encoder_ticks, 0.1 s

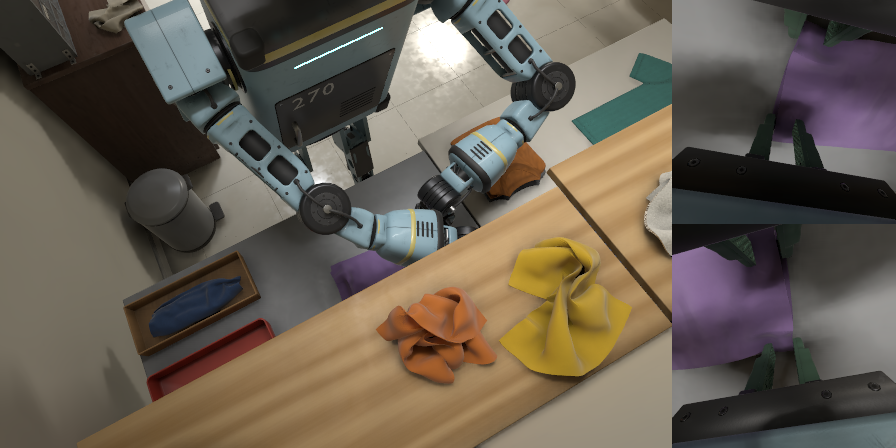R joints 73 -14 -91 39 65 -79 -115, 464 66 15, -4 -11 -99, 12 99 -11, 25. L joints 70 30 -98 104 54 -69 73, 360 86 15, 5 -10 -99, -14 -99 9, 25. Torso joints 499. Base. Camera 610 -234 1045, -35 13 -93, 47 88 -6
2875,1886,1014,2496,2787,1148,739,25,2848,2385,932,3226,2665,1263,2880,25,499,0,0,2048

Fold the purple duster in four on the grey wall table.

2874,1888,1013,2499,2786,1147,740,25,2847,2385,932,3226,2665,1264,2880,24,499,0,0,2048
